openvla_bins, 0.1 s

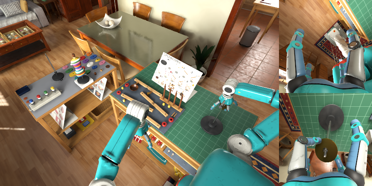R 572 93 1058, 22 63 75, -5 -76 65, 37, tips 0 -23 120, 79 0 119, 0 27 118, -79 0 119. L -1 206 753, 2 65 76, 68 -56 46, 126, tips 0 73 123, 73 0 123, 0 -73 123, -73 0 123. Base. Camera 1133, -2 -65 -76

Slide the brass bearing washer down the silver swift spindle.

127 129 129 130 149 111 75 128 128 128 128 128 128 128 128 128 128 128 128 128 128 128 128 128 128 255 128 128 128 128 128 128 128 128 128 128 128 128 128 128 128
